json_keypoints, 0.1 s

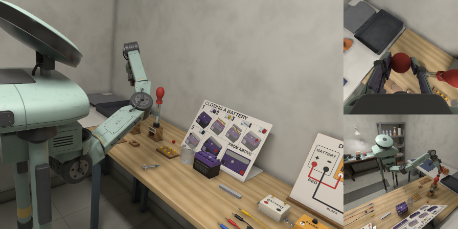R 769 467 308, 46 39 -80, 65 -76 0, 46. Base. Camera -48 -782 647, 63 71 -32, 77 -63 13
{"arm": {"points": [714.2, 420.5, 403.9, 747.6, 492.4, 308.0, 790.1, 442.3, 307.8]}, "base": [0.0, 0.0, 0.000]}

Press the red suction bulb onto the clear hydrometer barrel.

{"arm": {"points": [714.4, 419.7, 402.0, 751.2, 487.9, 306.2, 787.3, 445.2, 306.1]}}
